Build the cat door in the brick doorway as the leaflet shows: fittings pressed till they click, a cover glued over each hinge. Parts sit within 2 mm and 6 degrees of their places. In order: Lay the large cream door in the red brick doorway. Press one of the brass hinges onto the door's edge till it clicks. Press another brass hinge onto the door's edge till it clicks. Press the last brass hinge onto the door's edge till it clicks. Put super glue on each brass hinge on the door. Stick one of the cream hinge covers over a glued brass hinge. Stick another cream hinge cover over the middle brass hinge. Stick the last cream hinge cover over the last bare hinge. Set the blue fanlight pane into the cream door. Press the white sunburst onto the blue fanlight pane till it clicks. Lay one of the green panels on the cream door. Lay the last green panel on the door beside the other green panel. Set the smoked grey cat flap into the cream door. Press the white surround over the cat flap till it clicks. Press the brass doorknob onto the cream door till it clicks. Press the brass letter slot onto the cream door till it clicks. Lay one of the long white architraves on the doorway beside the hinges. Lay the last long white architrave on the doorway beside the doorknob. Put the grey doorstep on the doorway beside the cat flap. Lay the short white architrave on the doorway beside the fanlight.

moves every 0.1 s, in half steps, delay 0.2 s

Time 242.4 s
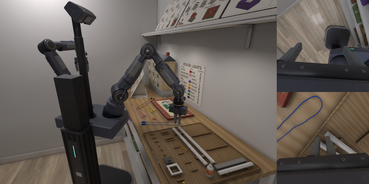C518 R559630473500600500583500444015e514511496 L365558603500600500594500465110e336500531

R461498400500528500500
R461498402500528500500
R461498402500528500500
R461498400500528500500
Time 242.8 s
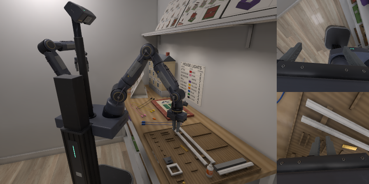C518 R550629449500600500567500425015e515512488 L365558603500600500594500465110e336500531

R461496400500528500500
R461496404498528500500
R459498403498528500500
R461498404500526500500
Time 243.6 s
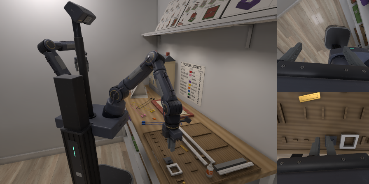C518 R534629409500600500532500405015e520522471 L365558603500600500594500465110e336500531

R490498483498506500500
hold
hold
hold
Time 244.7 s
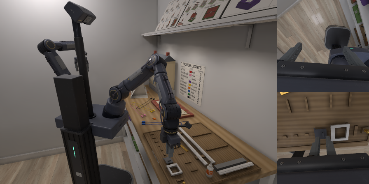C518 R531629401500600500525500403015e522527466 L365558603500600500594500465110e336500531

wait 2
R498506500
R498514500
R500524500
R500532500
R500528500
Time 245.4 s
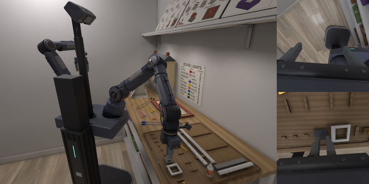C518 R531632401500600500525500403015e523529465 L365558603500600500594500465110e336500531

R498520500
R498512500
R500504500
hold
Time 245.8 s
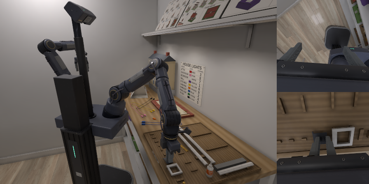C518 R531637401500600500525500403015e524531464 L365558603500600500594500465110e336500531

R498500502
R498500502500500500485
hold
hold
hold
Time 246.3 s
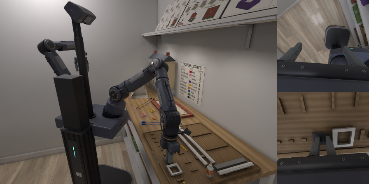C518 R531637401500600500525500403015e524532464 L365558603500600500594500465110e336500531

hold
hold
hold
hold
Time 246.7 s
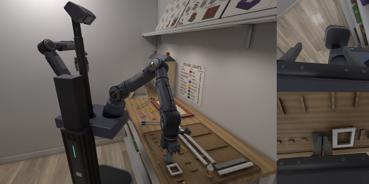C518 R531637401500600500525500403003e524532464 L365558603500600500594500465110e336500531

R498490500
R498478500
R498468500
R500464502
R504474516
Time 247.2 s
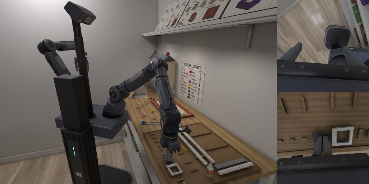C518 R531634401500600500525500403003e524530464 L365558603500600500594500465110e336500531

R508484533
R516494558
R525498581
R531498595
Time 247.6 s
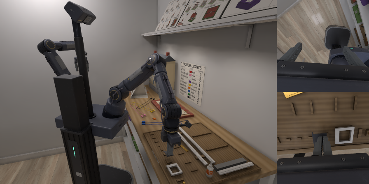C518 R533630406500600499525499403003e522526468 L365558603500600500594500465110e336500531

R532498601502500500500
R532500603
R532500603
R530498601
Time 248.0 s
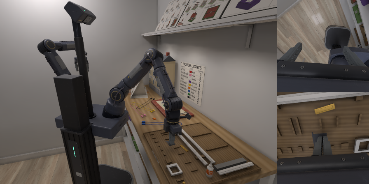C518 R541630430500600500525500403003e518517482 L365558603500600500594500465110e336500531

R530498601e484480547
R532498603
R531500599
R532500601
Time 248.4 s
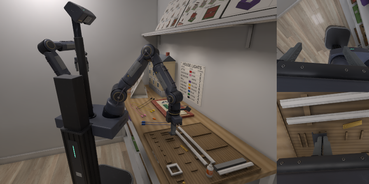C518 R548630453500600500525500403003e515512492 L365558603500600500594500465110e336500531

R532498601
R531498599
R532500601
R532500601
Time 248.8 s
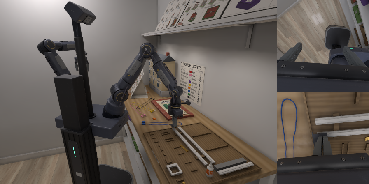C518 R554630472500600500525500403003e513510498 L365558603500600500594500465110e336500531

R532498601
R532498603
R532498601
R532498601e505518556
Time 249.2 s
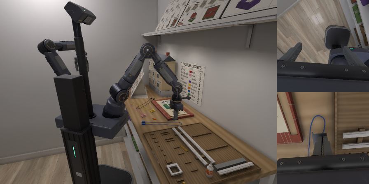C518 R563630497500600500525500403003e513512509 L365558603500600500594500465110e336500531

R531500599
R531504597
R531508593
R524514573
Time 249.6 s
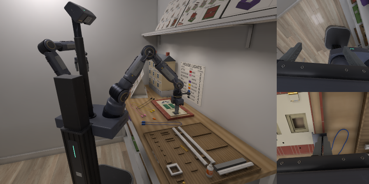C518 R569630517500600500525500403003e514515518 L365559603500600500594500465110e336500531

R515518552
R508518527
R503512506
R500504498
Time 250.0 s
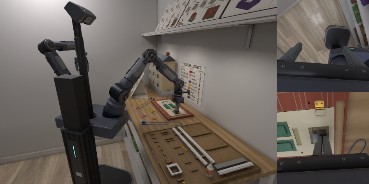C518 R574634532500600500525500403003e516521527 L365558603500600500594500465110e335500531

R498500498
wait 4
R497498496
hold
hold
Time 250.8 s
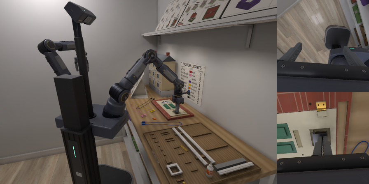C518 R574635532500600500525500403003e517522528 L365558603500600500594500465110e335500531

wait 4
R500502498
R500504498
R502506498
R500508498
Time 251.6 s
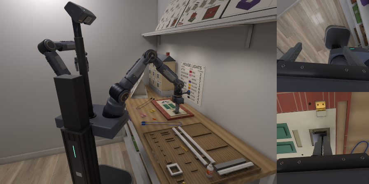C518 R574635532500600500525500403003e517522528 L365558603500600500594500465110e335500531

R500510498
R500510500
R500508500
R498504498
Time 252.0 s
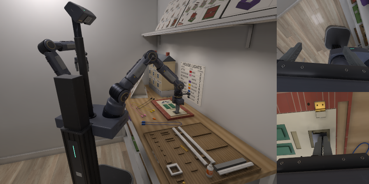C518 R574637532500600500525500403003e518524529 L365558603500600500594500465110e335500531

hold
R498500498
hold
hold
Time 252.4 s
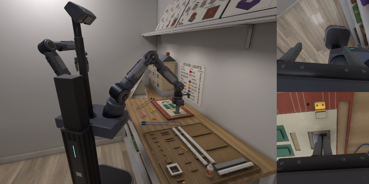C518 R574639532500600500525500403003e519524529 L365559603500600500594500465110e335500531

R498500498500500500510
R498500498500500500507
hold
hold
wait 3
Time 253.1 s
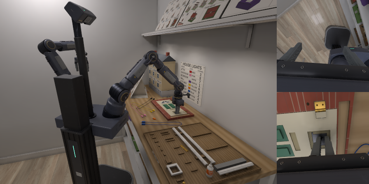C518 R574639532500600500525500403009e519525529 L365558603500600500594500465110e335500531

hold
R500488498
R500476498500500500540
R498466498500500500540
R497464496500500500540
R498474482500500500540
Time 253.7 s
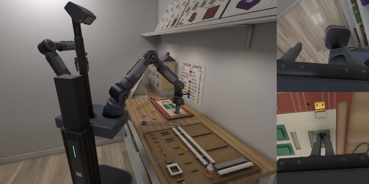C518 R574637532500600500525500403009e518523528 L365558603500600500594500465110e335500531

R499486460500500500540
R497494430500500500530
R495496404
R494496394
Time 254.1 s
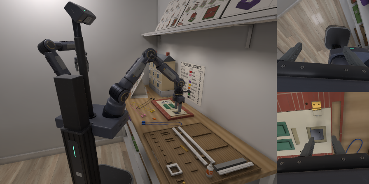C518 R574631525500600500525500403059e516519523 L365559603500600500594500465110e335500531

R494496392
R494498392e511498460
R495498388
R493498390
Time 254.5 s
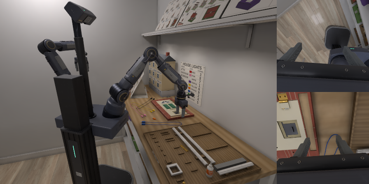C518 R573631506500600500525500403068e518517514 L365558603500600500594500465110e336500531

R493496390
R495496388
R494496392
R489496390
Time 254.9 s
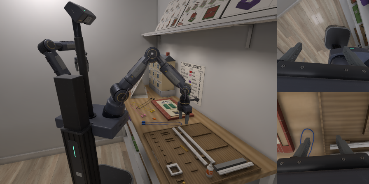C518 R572630481500600500525500403068e521518504 L365558603500600500594500465110e336500531

R484498393
R472498397
R459496403
R451496402
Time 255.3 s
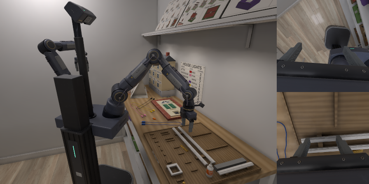C518 R570630457500600500525500403068e524521494 L365558603500600500594500465110e336500531

R447496402
R447496402
R447496404e504516457
R445498404e506520455
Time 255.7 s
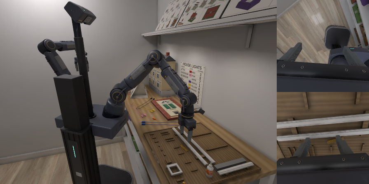C518 R560630435500600500525500403068e524522484 L365558603500600500594500465110e336500531

R445498404
R445498402
R447498406
R447496406
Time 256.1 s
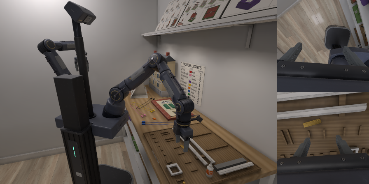C518 R549629414500600500525500403068e525526473 L365558603500600500594500465110e336500531

R455496417
R464498438
R477498461
R489498481
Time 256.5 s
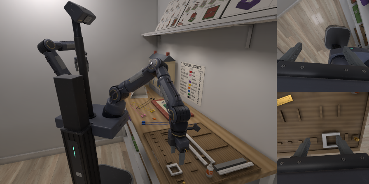C518 R537629392500600500525500403068e523533458 L365558603500600500594500465110e336500531

hold
hold
hold
hold
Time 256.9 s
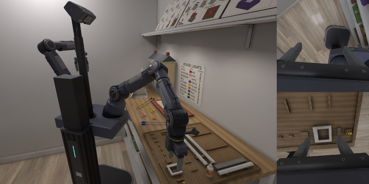C518 R535629388500600500525500403068e522534456 L365558603500600500594500465110e336500531

hold
R499498504
hold
hold
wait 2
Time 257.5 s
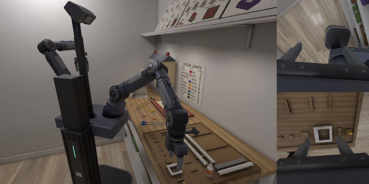C518 R535629388500600500525500403068e522534457 L365558603500600500594500465110e336500531

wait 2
R500506500
R500514500500498500500
R498526500
R498532500
R498530500
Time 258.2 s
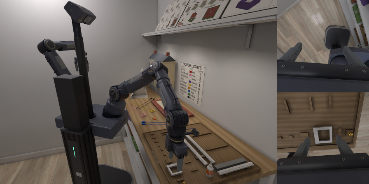C518 R535631388500600500526500403068e523535456 L365558603500600500594500465110e336500531

R498520500
R498510500
R498506500
hold
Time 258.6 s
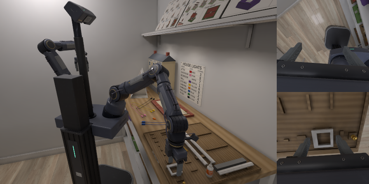C518 R535637388500600500526500403068e524538455 L365558603500600500594500465110e336500531

hold
R500498502500500500460
R500498502500500500460
R498498502500500500460
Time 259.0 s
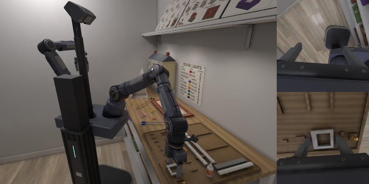C518 R535638388500600500526500403068e524539454 L365558603500600500594500465110e336500531

R498498500500500500460
R498498500500500500490
R498498500500500500490
R498498500500500500490
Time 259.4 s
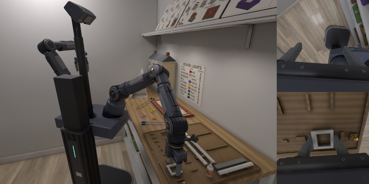C518 R535638388500600500526500403055e524539454 L365558603500600500594500465110e336500531

hold
hold
R500498502
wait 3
R498490500
R498480500
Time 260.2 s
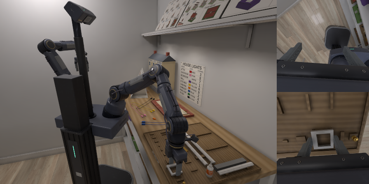C518 R535638388499600500526500403055e524539454 L365558603500600500594500465110e336500531

R498468500
R499464504
R502472518
R509486535
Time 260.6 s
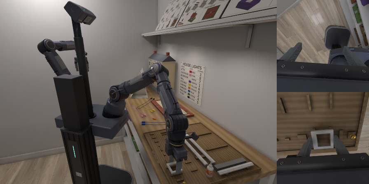C518 R535634388500600500526500403055e523537455 L365558603500600500594500465110e336500531

R516494560e506474546
R521498584e506466560
R523498600e499458565
R524498604e494458563
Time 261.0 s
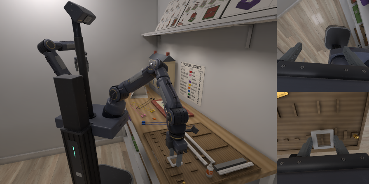C518 R537630396500600500526500403055e523531462 L365558602500600500594500465110e336500531

R526498602
R528498601
R526500603
R526500605
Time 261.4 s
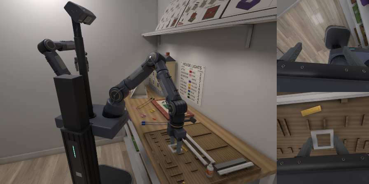C518 R543630418500600500526500403055e522522476 L365558603500600500594500465110e336500531

R526498605
R526498603
R526498602
R528498603
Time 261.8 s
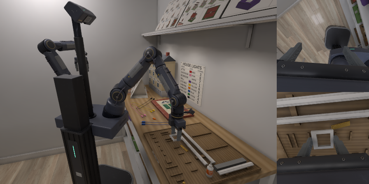C518 R549630441499600500526500403055e518515487 L365558603500600500594500465110e336500531

R528500603
R526500602
R526498602
R528498603
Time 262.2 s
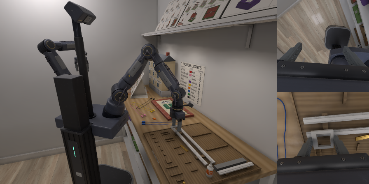C518 R555630464499600500526500403055e515512495 L365558603500600500594500465110e336500531

R528500601e500504546
R526500602
R526498602
R526498602
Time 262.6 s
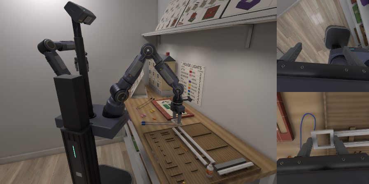C518 R562630490499600500526500403055e514512507 L365558603500600500594500465110e336500531

R526498602
R526500603
R525502600
R524506592
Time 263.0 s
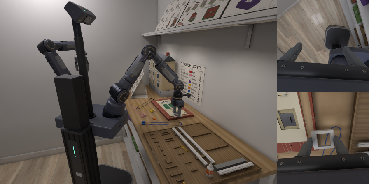C518 R568630513499600500526500403055e515515517 L365558603500600500594500465110e336500531

R520514576
R513520553
R508518527
R501512508
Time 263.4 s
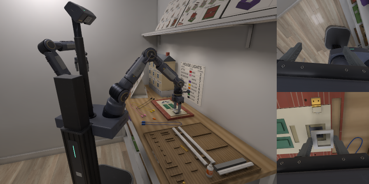C518 R573633532499600500526500403055e517521526 L365559603500600500594500465110e335500531

hold
hold
hold
hold
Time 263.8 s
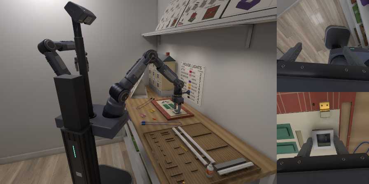C518 R574635534499600500526500403055e518522527 L365558603500600500594500465110e335500531

hold
R499498496
hold
hold
R498498498
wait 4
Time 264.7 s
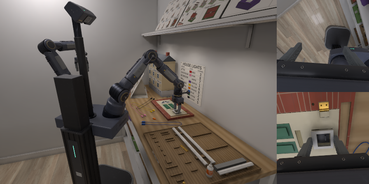C518 R574635534499600500526500403055e518522527 L365558603500600500594500465110e335500531

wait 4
R498502498500502500500
R498506498
R498510498
R498510500
R498508500
R498504498
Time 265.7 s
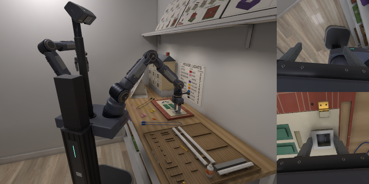C518 R574637534499600500525500403055e518523528 L365558603500600500594500465110e335500531

R498502498
hold
hold
R498504498
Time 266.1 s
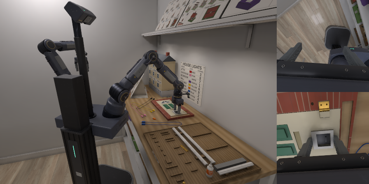C518 R574638534499600500525500403055e519524528 L365559603500600500594500465110e335500531

R498508498
R498514498
R498520498
R498522498
R498524498
hold
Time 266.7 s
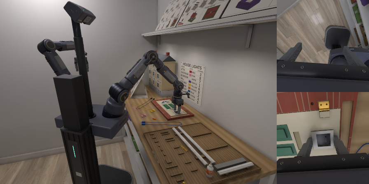C518 R574638534500600500525500403055e519524528 L365559603500600500594500465110e336500531

R498522498
R498516498
R498510498
R498504498
R498500498
